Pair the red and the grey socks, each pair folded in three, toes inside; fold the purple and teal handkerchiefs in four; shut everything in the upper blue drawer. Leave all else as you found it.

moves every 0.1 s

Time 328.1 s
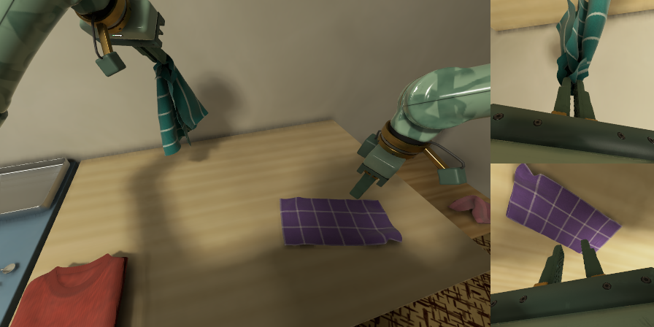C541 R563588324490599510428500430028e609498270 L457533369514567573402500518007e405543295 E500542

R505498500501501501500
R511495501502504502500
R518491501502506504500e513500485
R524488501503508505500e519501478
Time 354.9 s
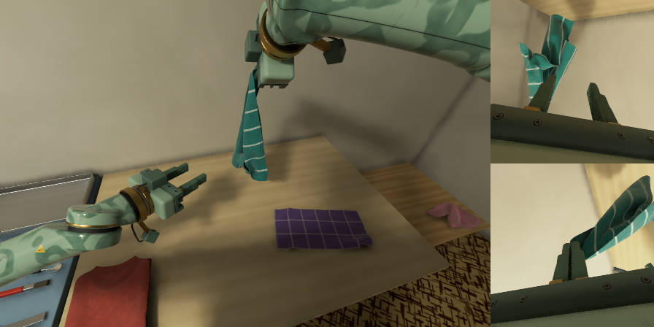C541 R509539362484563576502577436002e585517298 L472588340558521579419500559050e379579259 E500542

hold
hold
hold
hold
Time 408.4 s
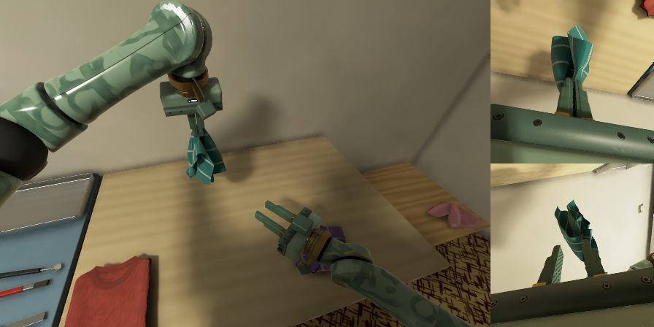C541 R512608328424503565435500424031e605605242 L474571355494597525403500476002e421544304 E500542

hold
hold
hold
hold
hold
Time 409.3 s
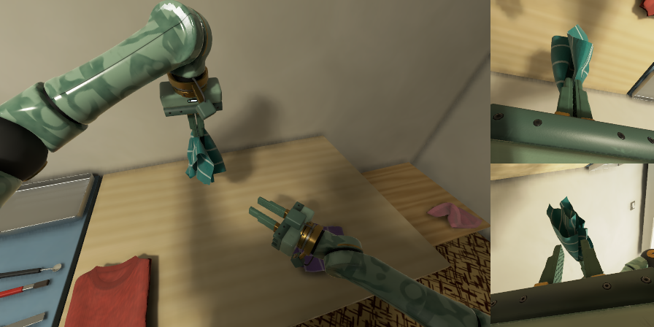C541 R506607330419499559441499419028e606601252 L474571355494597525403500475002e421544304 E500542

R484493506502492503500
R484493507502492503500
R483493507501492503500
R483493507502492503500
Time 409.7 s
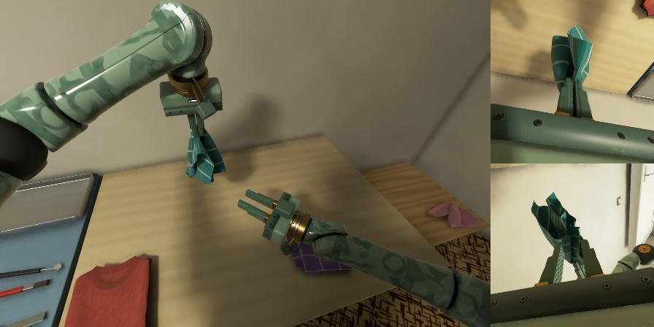C541 R499604334413493549451499413028e605594266 L474571355493597525403500475002e421544304 E500542

R484493507502492503500
R484493507502492503500
R484493507502492503500
R484494506502492502500
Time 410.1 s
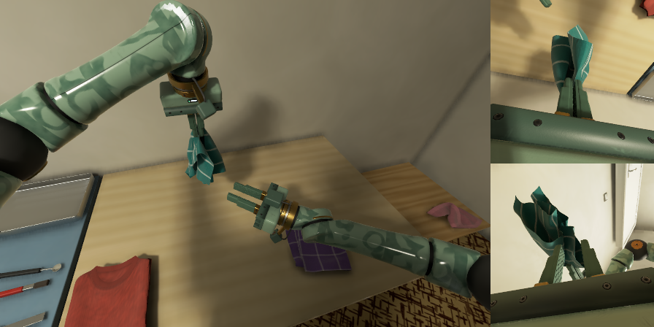C541 R492601337408487538462499407028e600587278 L474571355493597525403500475002e421544304 E500542

R490496503501495501500
hold
hold
hold
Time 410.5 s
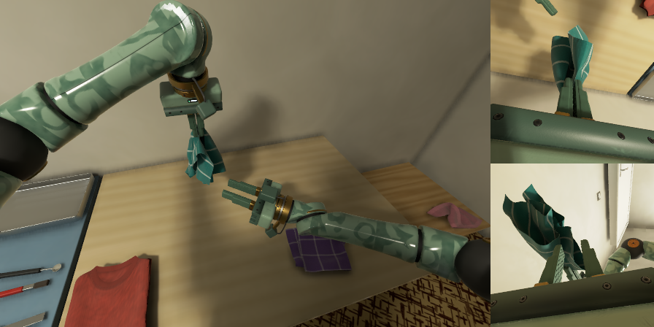C541 R489600338407486533466500406028e598585281 L474571355494597525403500476002e421544304 E500542

hold
hold
hold
hold
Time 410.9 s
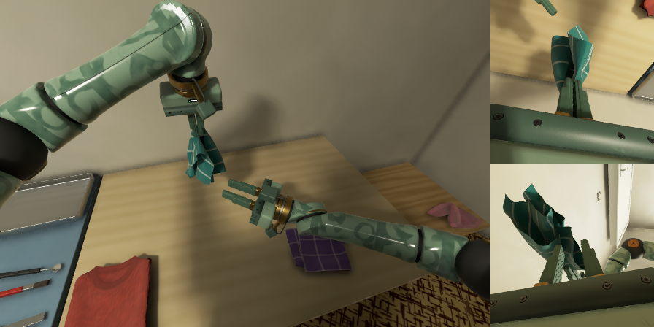C541 R489600338407486533466500406028e598585281 L474571355494597525403500476002e421544304 E500542

hold
hold
hold
hold
R490498503500500500497
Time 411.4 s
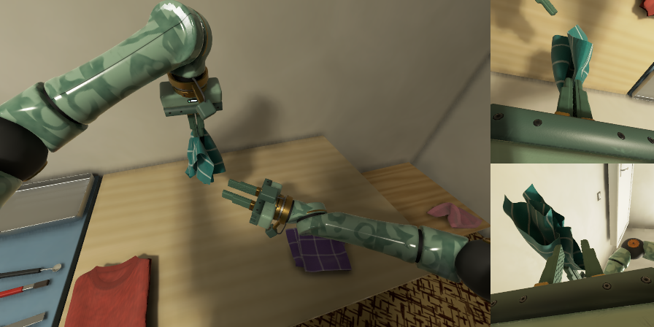C541 R489600338407486533466500406028e598585281 L474571355494597525403500475002e421544304 E500542

R481497506
R477497506
R478497506
R478496506
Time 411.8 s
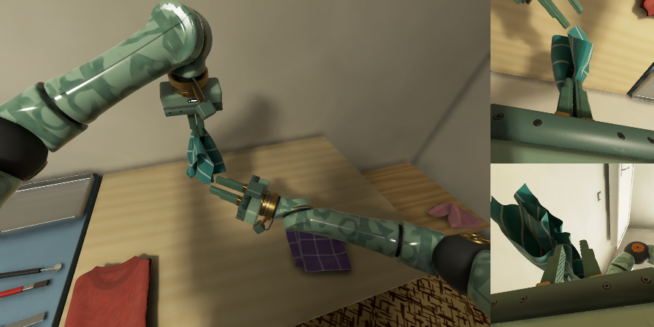C541 R480599341407486533466500406025e590587285 L474571355494597525403500475002e421544304 E500542

R480496506
R487497503
R496499500
hold
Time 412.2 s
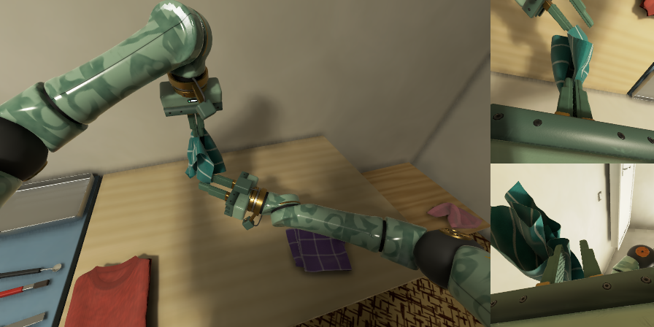C541 R475598343407486533466500406025e585587287 L474571355494597525403500475002e421544304 E500542

R501500499500500500491
hold
hold
hold
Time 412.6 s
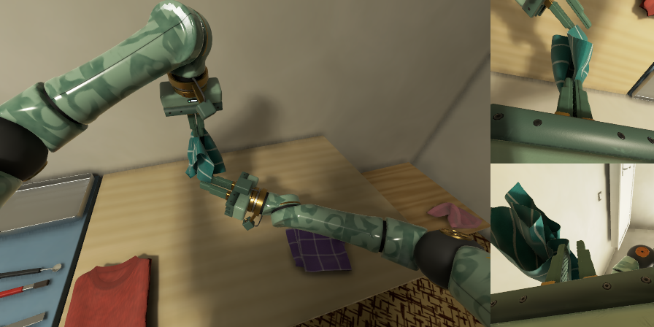C541 R475598342407486533466500406016e585587287 L474571355494597525403500476002e421544304 E500542

R500500500500500500494
hold
R500499499
R500499499500500500491
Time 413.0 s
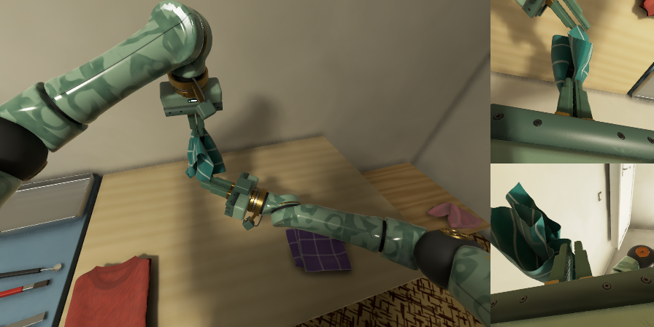C541 R475598342407486533466500406009e585587287 L474571355494597525403500475002e421544304 E500542

hold
hold
hold
hold
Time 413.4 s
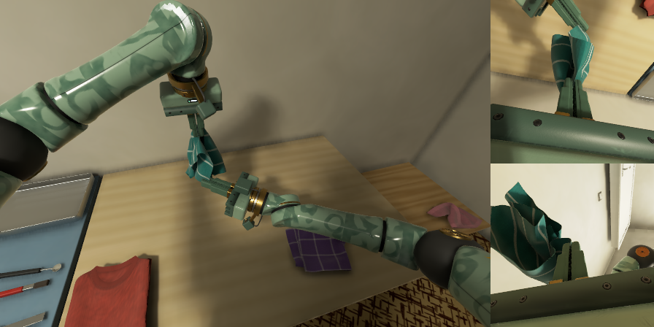C541 R475598343407486533466500406002e585587287 L474571355494597525403500475002e421544304 E500542

hold
hold
hold
hold
hold
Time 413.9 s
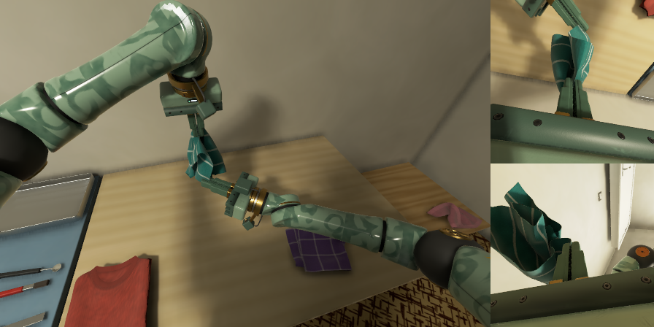C541 R475598342407486533466500406002e585587287 L474571355494597525403500476002e421544304 E500542

hold
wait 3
R514495500498500495500
R528490501496501489500
R533488501496501487500
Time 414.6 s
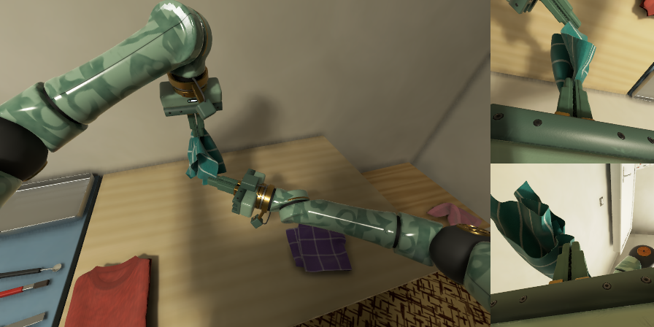C541 R481596343406495535465500406002e592582287 L474571355494597525403500476002e421544304 E500542

R532488501496500487500
R532489501495500487500
R530489502496500487500
R521490502502502487500
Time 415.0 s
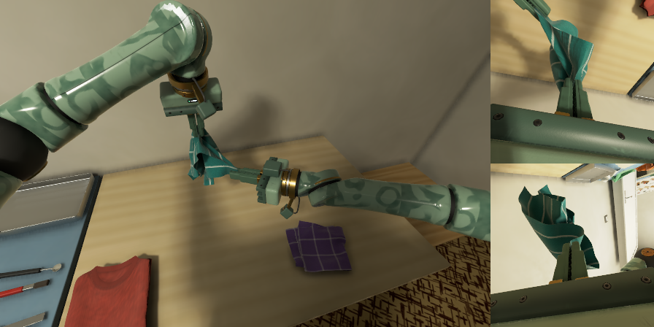C541 R494592343408515535464500407002e605564289 L474571355494597525403500476003e421544304 E500542

R510492503508504486500
R504493503511504486500
R504492503512504487500
R504492503512504487500
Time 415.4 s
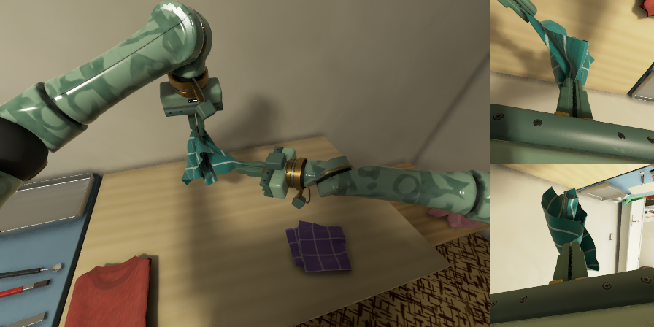C541 R498588345414527544461522410002e608559288 L474571355494597525403500476003e421544304 E500542

R504492503513505487500e500502499
R504492504513505487500e499502500
R504492504512505486500e498498502
R504492503512504486500
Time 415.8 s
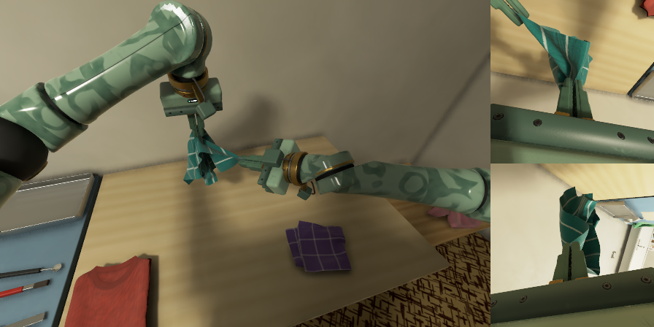C541 R500585347424535556462546420002e607559289 L474571355494597525403500475003e421544304 E500542

R504492503512504487500
R505491504512505487500
R505491504512505487500
R505491503512505486500
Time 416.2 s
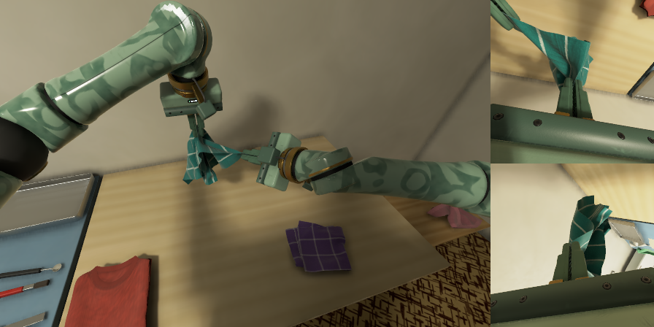C541 R502582349436538567468567432002e606556291 L474571355494597525403500475003e421544304 E500542

R504491503512505486500
R504491503512504487500
R505491503512504487500
R505491503512505487500
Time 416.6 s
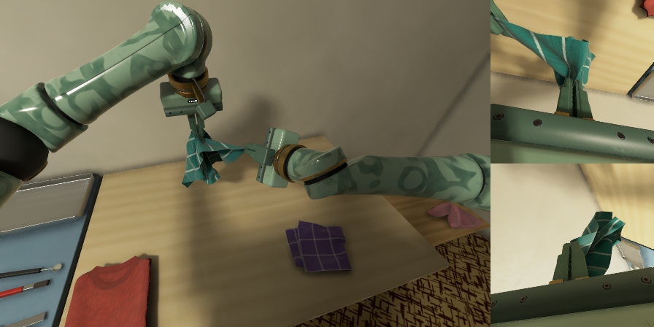C541 R504578350448536578480583448002e603554293 L474571355494597525403500475003e421544304 E500542

R505490503512505487500
R504489503512505486500
R505490503512505486500 L500500500501500500504
R504491503511504487500e491494506
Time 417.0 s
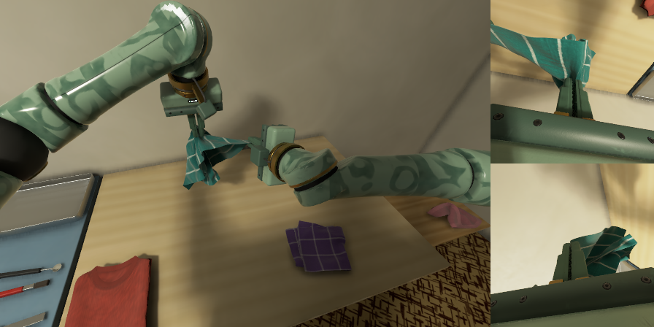C541 R506574352462530587495594465002e599552296 L474571355494597525403500475004e421544304 E500542

R504491503510504489500e493495505 L500499499500500500497
R502494501507503494500e494497504
Re497499502 L499500499500500500504
hold
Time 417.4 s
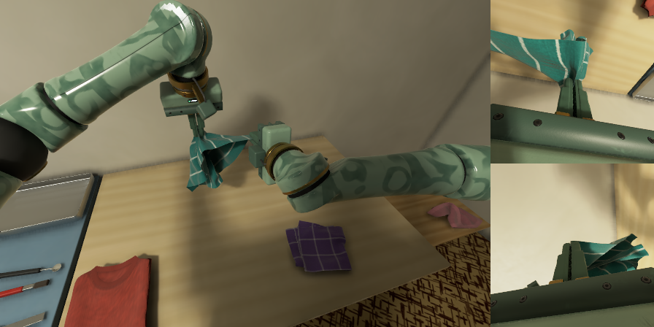C541 R507571352468525591504597475002e596550297 L474571354494597525403500475003e421544304 E500542

hold
hold
hold
L500499500500500500522
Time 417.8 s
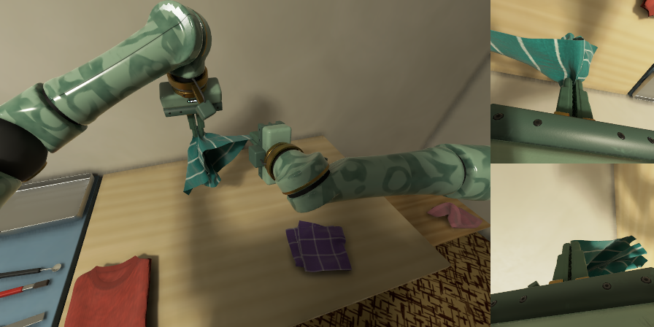C541 R507571353468525591503597475002e596550297 L474571354494597525403500475003e420544304 E500542

hold
hold
hold
R500499499500500499500 L500499499500501500520
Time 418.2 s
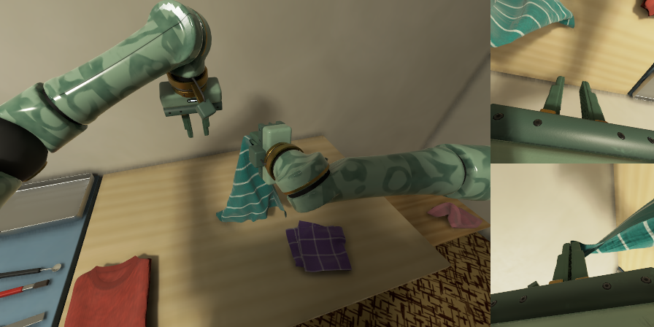C541 R507571353468525591503597475002e596550297 L474571355494597525403500475025e420544304 E500542

L499499498
R500497500501499498500 L495499496502500501500
R499493501503499492500 L485498488506501502500e480506493
R499488501504499487500 L476497480509503502500
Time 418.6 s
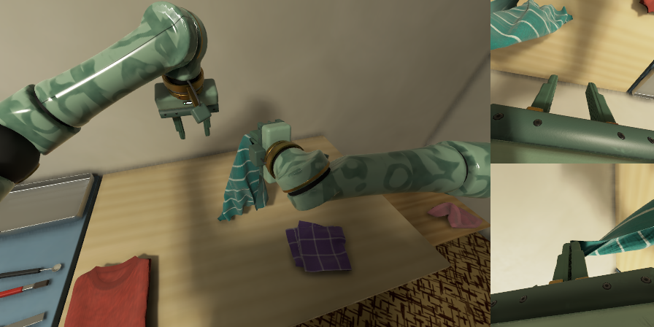C541 R507570353469525591509597476002e595548298 L471571352493595529403500477045e416545303 E500542

R497486500504499485500 L471496477510504502500
R497486500504499485500 L470496476511504502500
R499486501505499485500 L473497477511504502500
R499486501505499485500 L477499479510503502497
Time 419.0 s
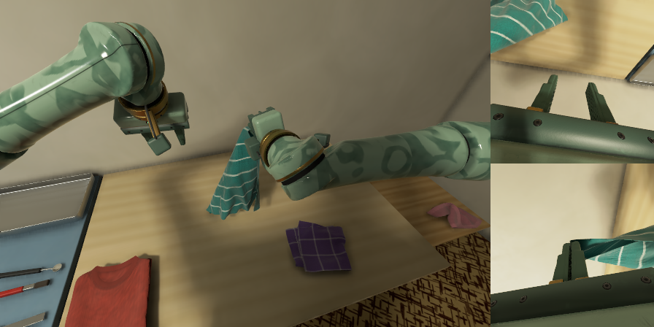C541 R506564353473526593532593483002e593541300 L459569343493589546401501483045e400548295 E500542

R499486501505499485500 L491504485511503502500e483517487
R499486501505499485500 L505511491513504501500
R499486501505499485500 L513513494514504500500
R499485501504499485500 L514513494514504500500
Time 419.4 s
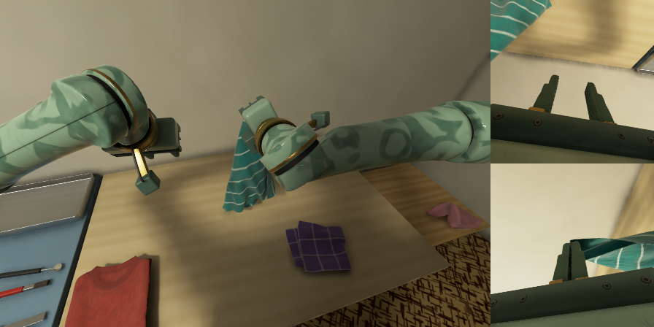C541 R505558354477525594553585491002e589534301 L458573338495578562401502489042e396557291 E500542

R499485501504499485500 L513513493514504500500
R498486500505499485500 L513512493514504500497
R498486501505499485500 L514512493514504499500
R499485501505499485500e493480499 L514512493514505499496e502515493
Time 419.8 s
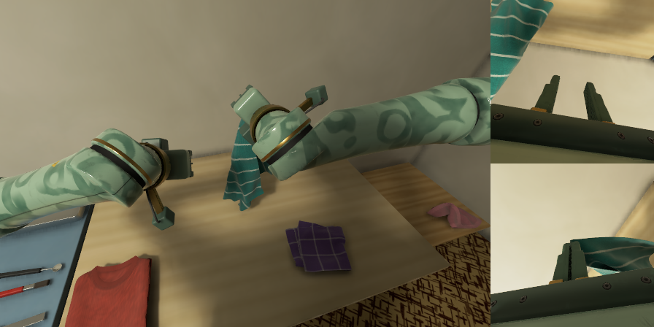C541 R505552355481523596571570497002e586527301 L464579335499563578400504495039e397569288 E500542

R499485501505499485500 L513512493514505500500e502525489
R498485501504499485500 L513512493515504500500e503528487
R498485501504499485500 L513512493515504500500
R498486500505499485500 L514511492514504500500
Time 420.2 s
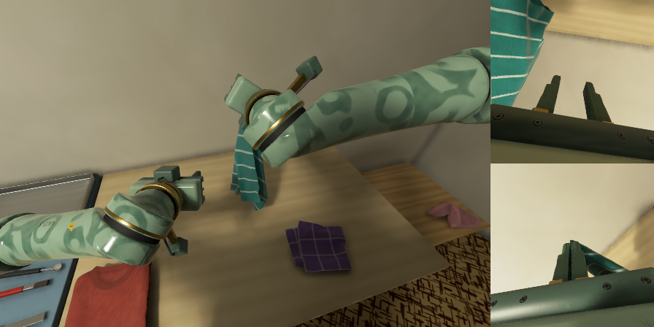C541 R504545355485520597585552502002e583519300 L470584332505545589400504503037e398578283 E500542

R499486501505499485500 L513511492514504499500
R498485501505498485500 L513511492515504499496
R498485501505498485500 L513511492515504500500
R498486501505499486500 L514511492514505500494
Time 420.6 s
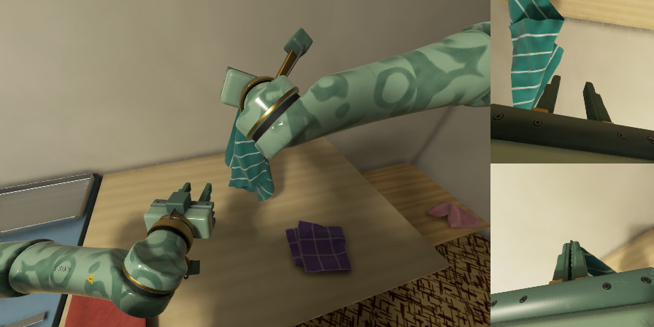C541 R503539356487516598595531507002e580513298 L476589329510525596401504510037e399583280 E500542

R499486501504499486500 L514511492514505500500e504505500
R498485500504499485500 L513511491514504500500e507506501
R498485500505499485500 L513510491514504500500
R498486500505499486500 L513510492514504500500
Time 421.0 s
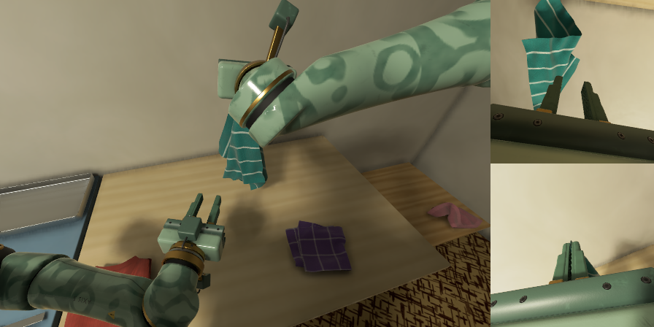C541 R502533356489512599599508510002e578507296 L482594325517504599401501517031e402586280 E500542

R499491500503499491500 L508506495509503499500
hold
L500500499500500500500
hold
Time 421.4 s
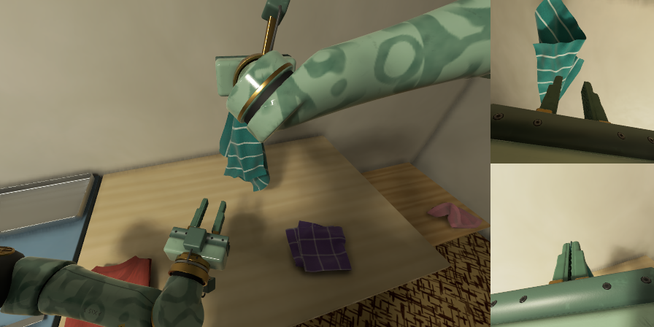C541 R502531357489510599599500511002e577505296 L484596324519496598402500519031e403587280 E500542

L500499500
hold
hold
hold
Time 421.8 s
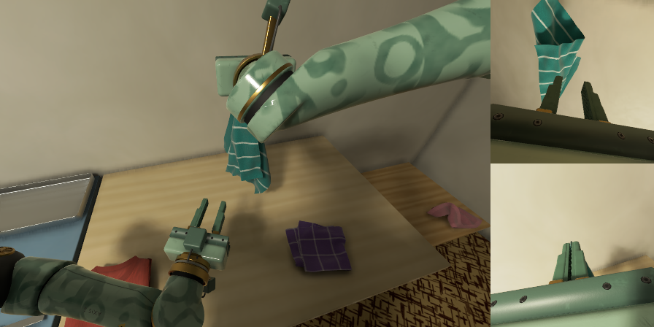C541 R502531357489510599599500511002e577505296 L484596324519496598402500519031e403587280 E500542

hold
hold
hold
hold
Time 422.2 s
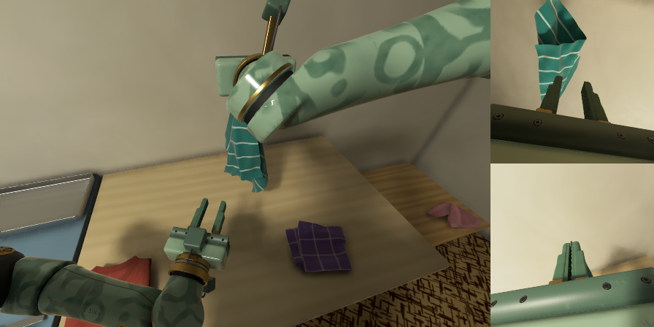C541 R502531357489510599599500511002e577505296 L484596324519496598402500519031e403587280 E500542

hold
hold
hold
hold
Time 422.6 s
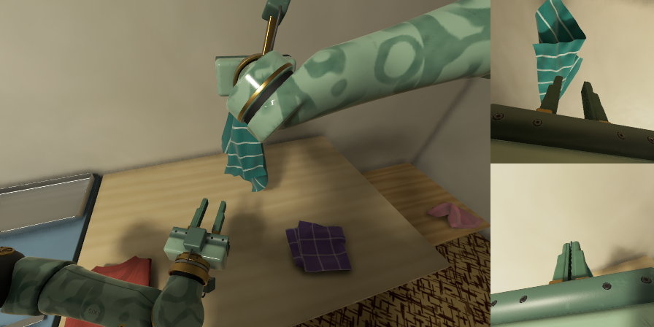C541 R502531357489510599599500511002e577505296 L484596324519496598402500519031e403587280 E500542

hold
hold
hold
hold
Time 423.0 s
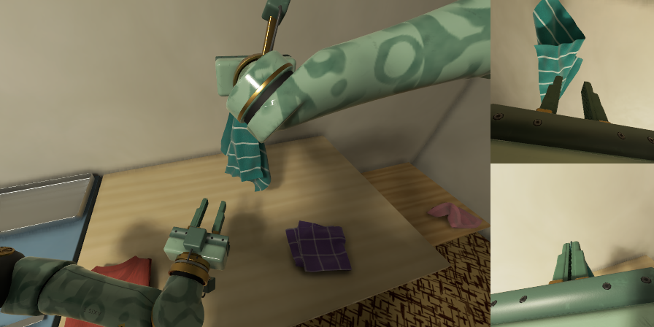C541 R502531357489510599599500511002e577505296 L484596324519496598402500519031e403587280 E500542

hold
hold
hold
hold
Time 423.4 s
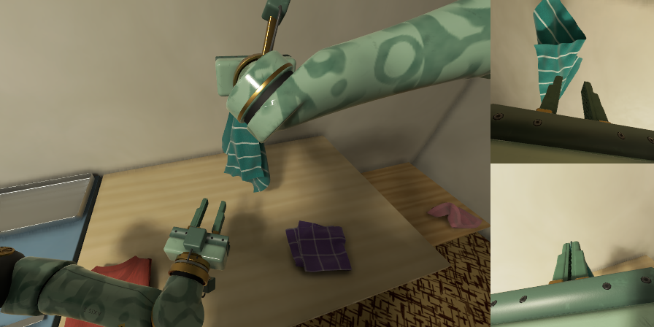C541 R502531357489510599599500511002e577505296 L484596324519496598402500519031e403587280 E500542

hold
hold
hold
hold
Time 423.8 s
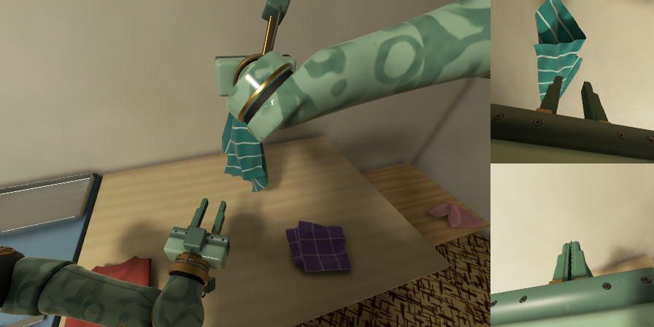C541 R502531357489510599599500511002e577505296 L484596324519496598402500519031e403587280 E500542

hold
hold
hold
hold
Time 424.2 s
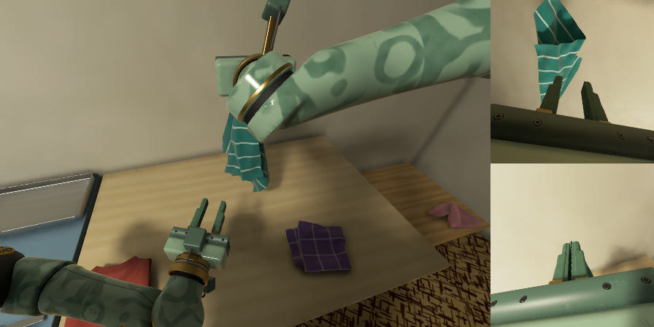C541 R502531357489510599599500511002e577505296 L484596324519496598402500519031e403587280 E500542

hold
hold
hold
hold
R504499502500504500500 L503500499
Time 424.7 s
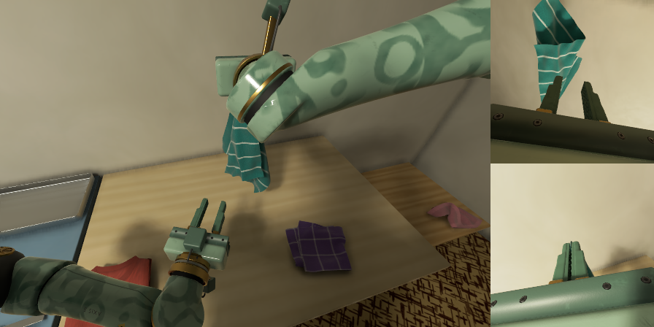C541 R502531357489510599599500511002e577505296 L484596324519496598402500519031e403587280 E500542

R507499503500507500500 L505500499500499500500
R509499504500509500500 L507500500500498500500
R511498505500510500500 L508500500
R512498505500511499500e488495499 L509500500500499500500
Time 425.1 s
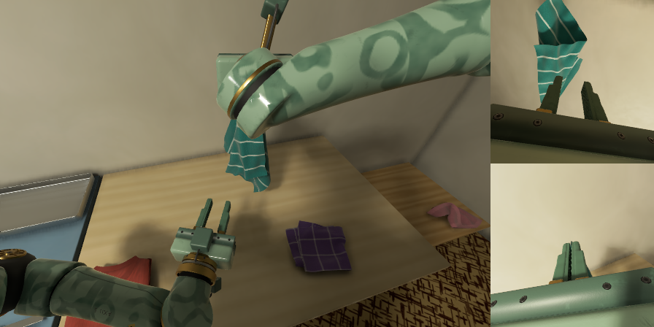C541 R506531359502511599600500498002e574505296 L487596324517496598401500517031e407590280 E500542

R512499505500512499500 L509500500500498500500
R513499506500514500500 L510500500500498500500e515506503
R514498506500514500500 L511500500500498500500e515505503
R515498506500514500500 L511500500501498500500
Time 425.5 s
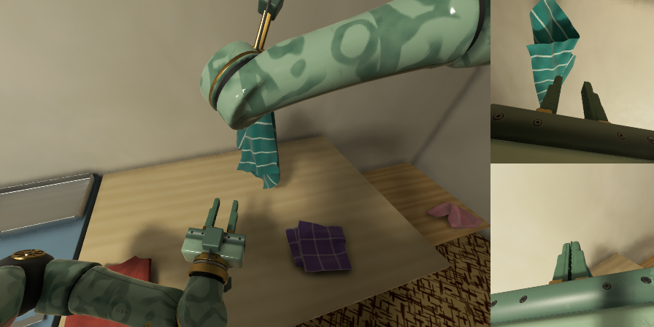C541 R512530361521511597598500479002e568503296 L491596324514496599401500514031e413592281 E500542

R515498505501515500500 L511500499501498500500
R514498505501515500500 L512500500500498500500
R515498506500515500500 L512500500500498500500
R515498506500515500500 L512500500500498500500
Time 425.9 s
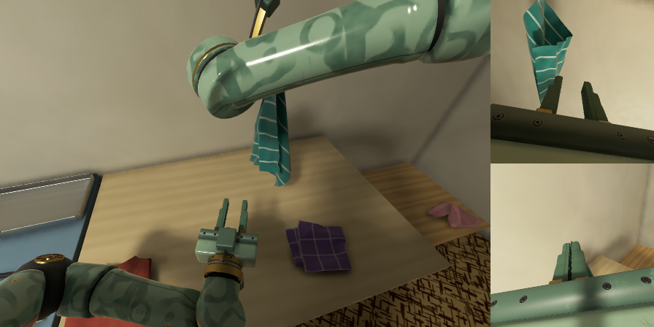C541 R518530364542511590591500458002e562503296 L497596324511496599401500511031e419596280 E500542

R515498505500515500500 L512500500500498500500
R515498504500515500500 L511500500500498500500
R514498504500515500500 L511500500500498500500
R513498504500514500500 L511500500501498500500e516503501
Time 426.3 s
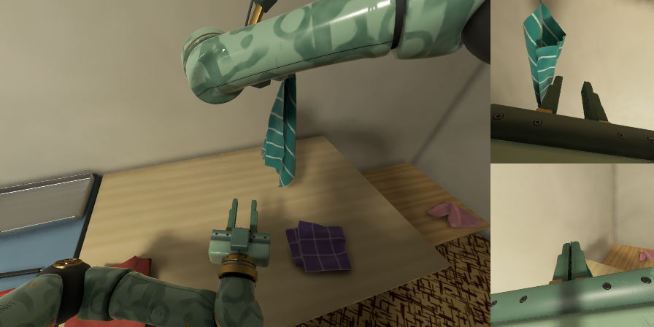C541 R525529367562511578579500438002e555503296 L502597325507496600400500507031e426599280 E500542

R513499504500513500500 L511500500501498500500e515502501
R513499504500513500500 L510500500500498500500e514503499
R512498503500513500500 L509500500500498500500e513503499
R510499503500511500500 L509500499500498500500
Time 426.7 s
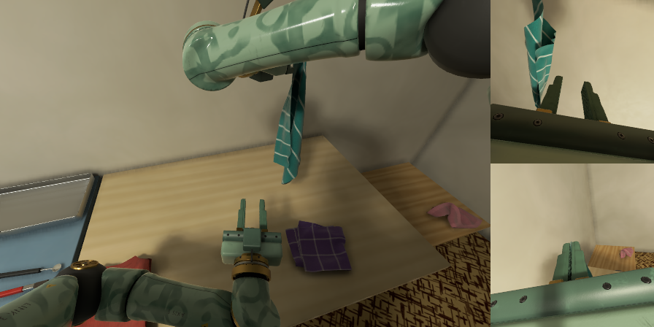C541 R531529369576511564564500424002e548506296 L506597325504495600400500504031e432600280 E500542

R509499503500510500500 L509500500
R509499502500509499500 L508500500500499500500
R507499501500508500500 L506500500
R504499501500505500500
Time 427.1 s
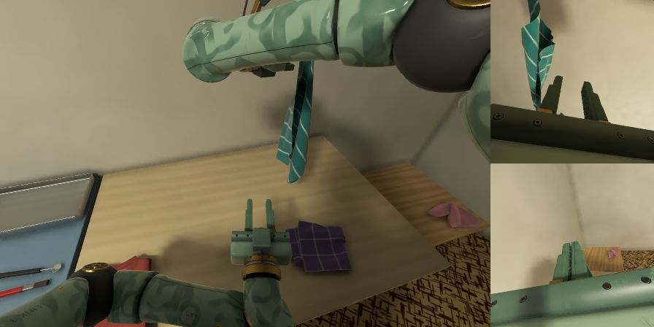C541 R534529370584511553553500415002e543509297 L509597325502495600400500502031e437601279 E500542

hold
hold
hold
hold
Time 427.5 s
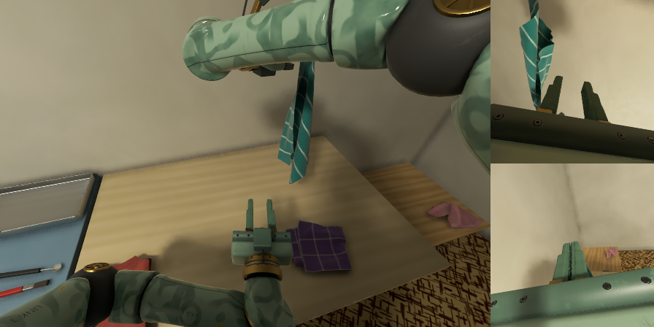C541 R535529370585511552552500415002e543509297 L510597325502495600400500502031e437601279 E500542

hold
hold
hold
hold
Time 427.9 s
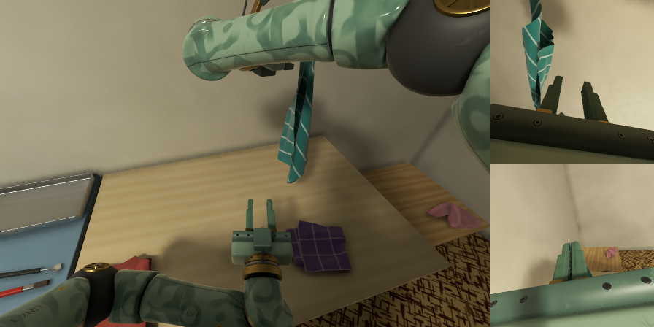C541 R535529370585511552552500415002e543509297 L510597325502495600400500502031e437601279 E500542

hold
hold
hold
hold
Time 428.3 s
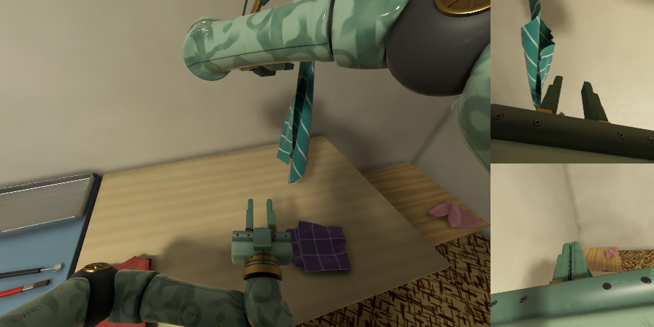C541 R535529370585511552552500415002e543509297 L509597325502495600400500502031e437601279 E500542

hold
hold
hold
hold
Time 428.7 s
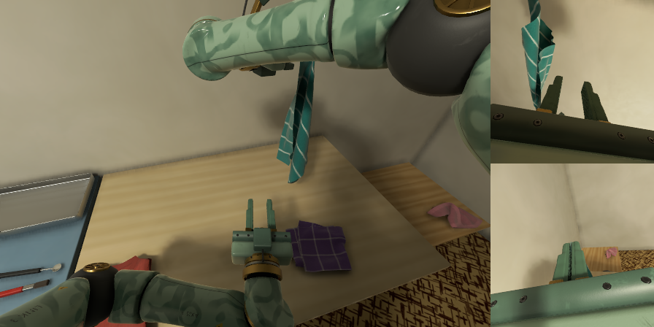C541 R535529370585511552552500415002e543509297 L509597325502495600400500502031e437601279 E500542

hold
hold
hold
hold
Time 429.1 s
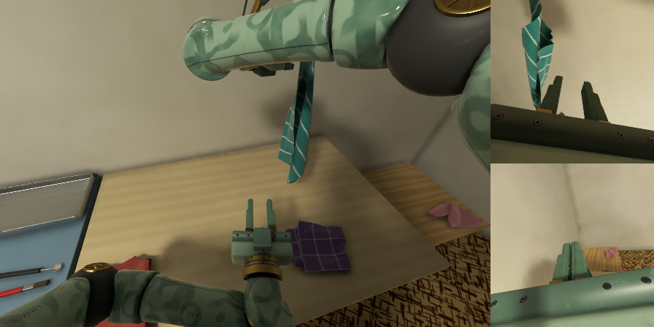C541 R535529370585511552552500415002e543509297 L510597325502495600400500502031e437601279 E500542

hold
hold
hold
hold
